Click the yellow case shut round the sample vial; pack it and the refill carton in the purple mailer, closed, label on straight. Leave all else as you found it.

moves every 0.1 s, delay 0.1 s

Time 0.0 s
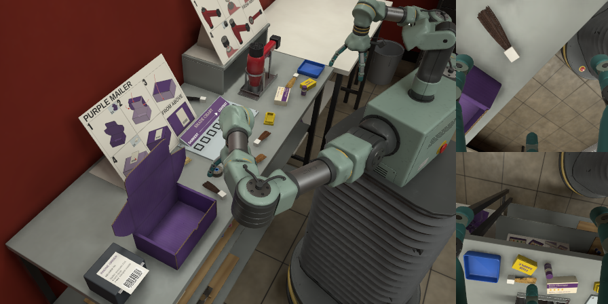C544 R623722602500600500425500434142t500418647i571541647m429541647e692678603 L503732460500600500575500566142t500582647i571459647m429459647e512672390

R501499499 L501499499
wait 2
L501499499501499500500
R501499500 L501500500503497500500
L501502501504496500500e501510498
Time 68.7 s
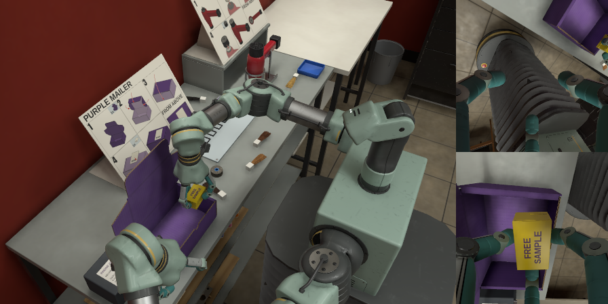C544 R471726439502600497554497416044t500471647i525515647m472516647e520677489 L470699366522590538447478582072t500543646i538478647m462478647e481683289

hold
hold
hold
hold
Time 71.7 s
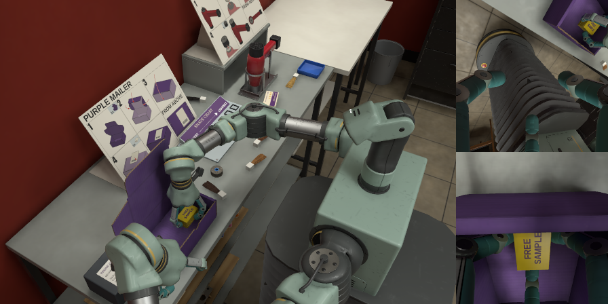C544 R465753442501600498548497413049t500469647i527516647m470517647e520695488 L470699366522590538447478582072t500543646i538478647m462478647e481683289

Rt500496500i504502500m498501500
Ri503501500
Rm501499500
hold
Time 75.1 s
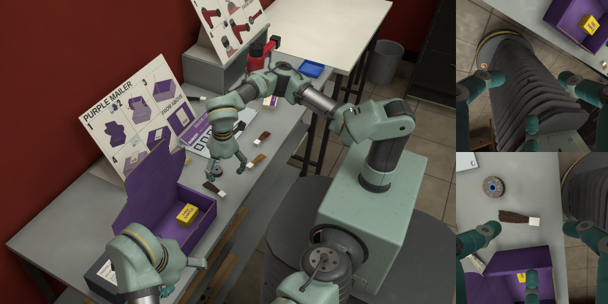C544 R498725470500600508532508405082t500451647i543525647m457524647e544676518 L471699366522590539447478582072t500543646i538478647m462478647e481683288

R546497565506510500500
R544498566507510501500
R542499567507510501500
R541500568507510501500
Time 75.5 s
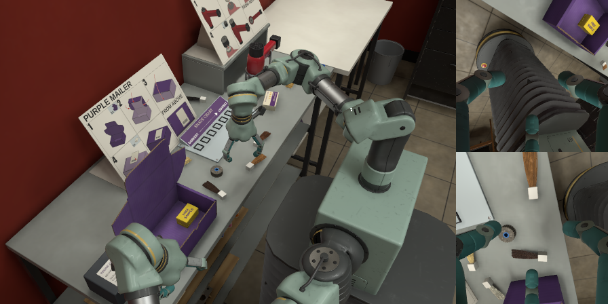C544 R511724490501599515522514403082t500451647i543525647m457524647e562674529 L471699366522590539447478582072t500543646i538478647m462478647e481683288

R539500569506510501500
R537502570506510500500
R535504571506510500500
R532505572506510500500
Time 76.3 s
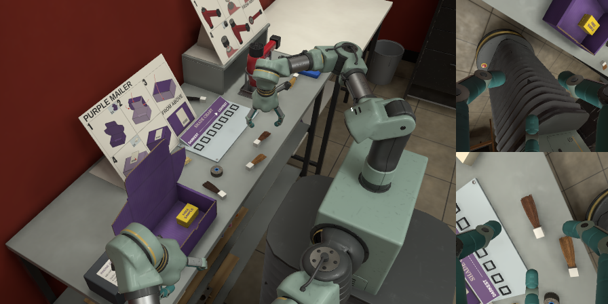C544 R532727533504596527501527404082t500451647i542525647m457524647e597674537 L471698366522590538447478582072t500543646i538478647m462478647e481683288

R524510574506510501500
R519513575506509501500
R516515575507509501500
R513516575507509501500
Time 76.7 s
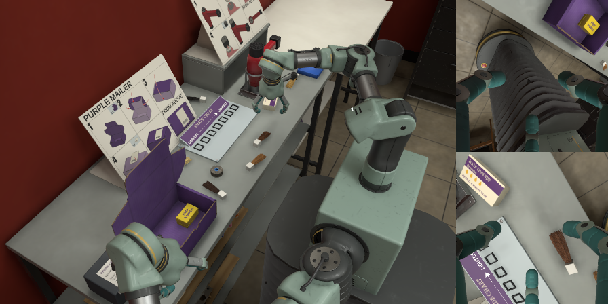C544 R539731556506595532491532406082t500451647i543525647m457525647e606677538 L471698366522590538447478582072t500543646i538478647m462478647e481683288

R512516575507509501500
R511515573506509501500
R510514569506509501500
R509512557505507501500
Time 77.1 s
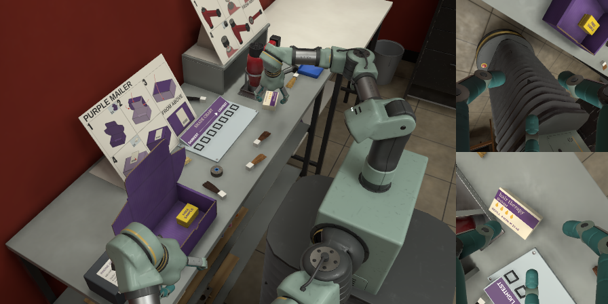C544 R542736579509593537482538409082t500451647i543525647m457525647e605680538 L471698366522590538447478582072t500543646i538478647m462478647e481683288

R507509543504505500500
R504505525
R502501512
hold
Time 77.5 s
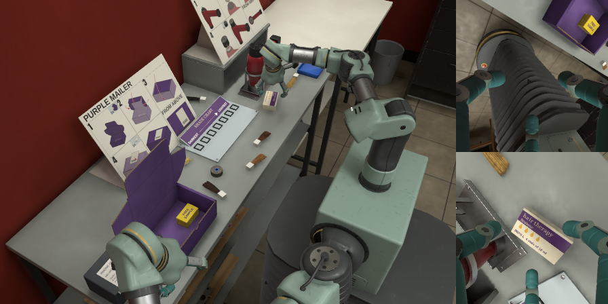C544 R544739590511592539478540411082t500451647i543525647m457525647e603682538 L471698366522590538447478582072t500543646i538478647m462478647e481683288

hold
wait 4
R500499498
R499498498
hold
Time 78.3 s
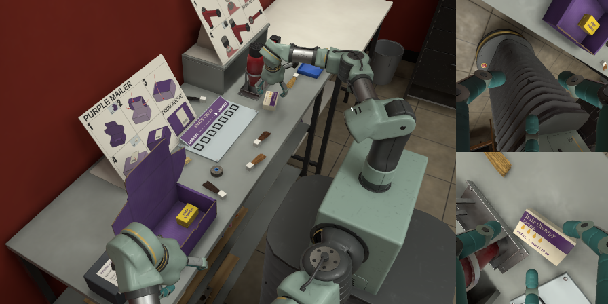C544 R544739590510591539478541411082t500451647i543525647m457525647e603682538 L471698366522590538447478582072t500543646i538478647m462478647e481683288

R500498499
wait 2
R501503501
R500509502500500501500
R500517505
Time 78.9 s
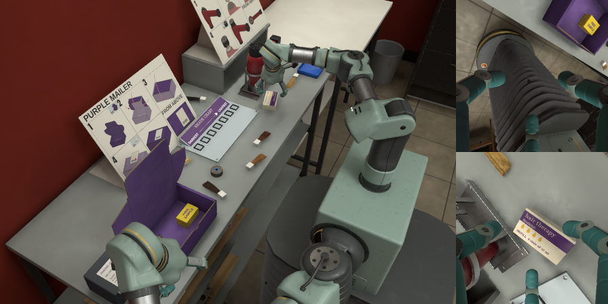C544 R544739590510591539478541411082t500451647i543525647m457525647e602682538 L471698366522590538447478582072t500543646i538478647m462478647e481683288

R500524507
R501526509
R502526510
R502521508
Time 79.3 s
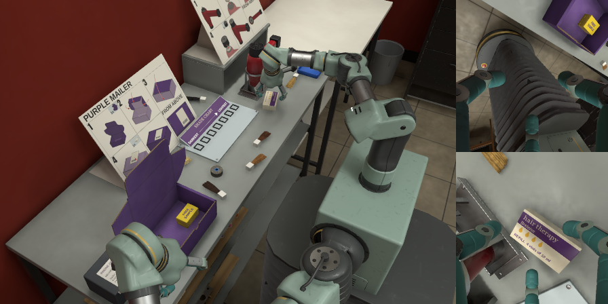C544 R544746592510591539478540411082t500451647i543525647m457525647e601686538 L471698366522590538447478582072t500543646i538478647m462478647e481683288

R502515506
R502509503
hold
hold
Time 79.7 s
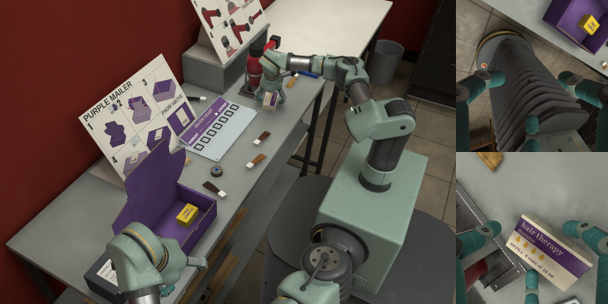C544 R544751594510592539478540411082t500451647i543525647m457525647e600688538 L471698366522590538447478582072t500543646i538478647m462478647e481683288

hold
hold
Rt500509500i493496499m507496499
hold
Rt500508500i494496500m506496500
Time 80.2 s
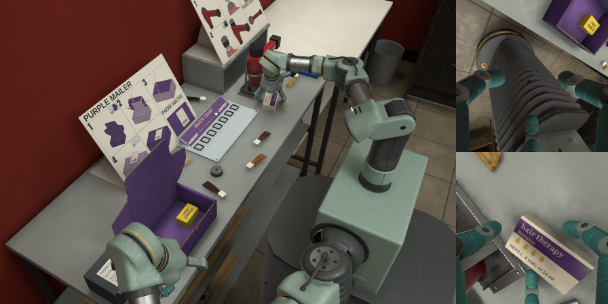C544 R544751594510591539478540411075t500455647i540523647m460523646e600688538 L471698366522590538447478582072t500543646i538478647m462478647e481683288

Rt500508500i495497500m505497500
Rt500507500i496497500m504498500
Rt500507500i495497500m505498500
Rt500506500i497498500m504498500
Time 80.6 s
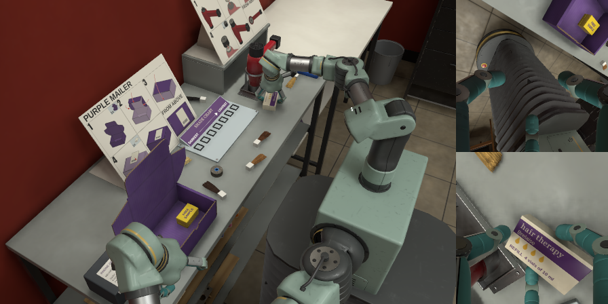C544 R544751594510591539478540411060t500465647i534519646m466520646e600688538 L471698366522590538447478582072t500543646i538478647m462478647e481683288

Ri496498500m504498500
Ri495498500m505498500
Ri494498500m505498500
Ri493499500m506498500
Ri492499499m507498499
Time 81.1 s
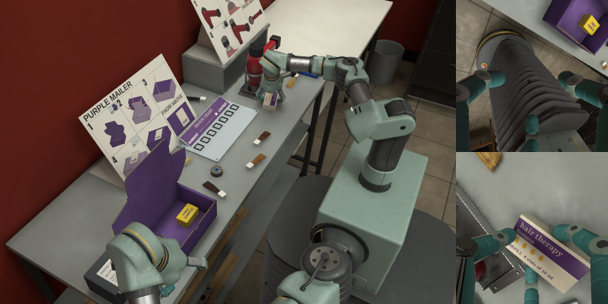C544 R544751594510591539478540411053t500470647i532518648m467518647e600688538 L471698366522590538447478582072t500543646i538478647m462478647e481683288

Ri492500499m508499499
hold
R500497499
R500491499
R500482497
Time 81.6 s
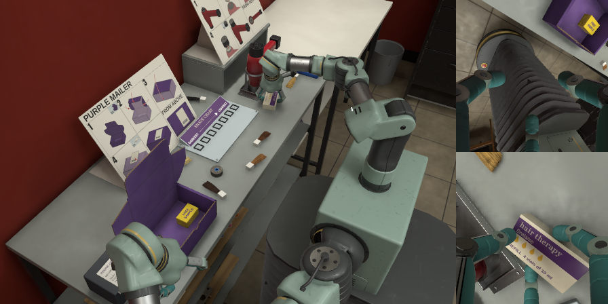C544 R544751594510591539478540411053t500470647i532518648m467518648e600687538 L471698366522590538447478582072t500543646i538478647m462478647e481683288

R499471489501498500500
R497464477501496500500
R494464459500492500500
R491468444500490500500
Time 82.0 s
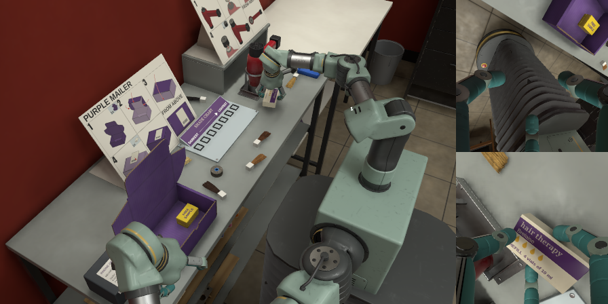C544 R543744591509591540480541411054t500470647i532519648m467518648e603684538 L471698366522590538447478582072t500543646i538478647m462478647e481683288

R489474433500488500500
R488478427500487500500
R488481425500486500500
R488481424499486500500
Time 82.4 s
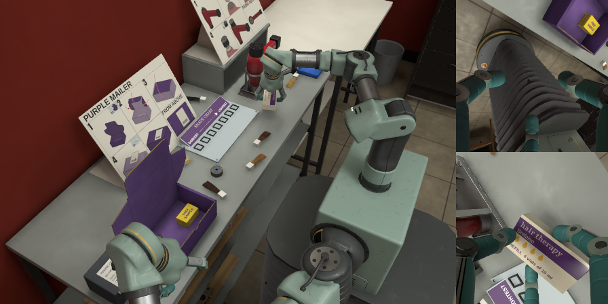C544 R539736572504591541491541409054t500470647i532519648m467518648e607681538 L471698366522590538447478582072t500543646i538478647m462478647e481683288

R487482424499486500500
R485482424499486500500
R481484425500485500500e475488500
R478486425500485500500e466486499
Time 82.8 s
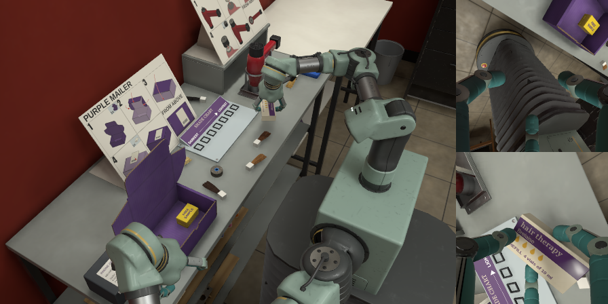C544 R535731549498591541504541409054t500470647i532519648m467518648e604678538 L471698366522590538447478582072t500543646i538478647m462478647e481683288

R476488426500485500500
R474489427499485500500
R473490427499485499500
R472490427499485499500
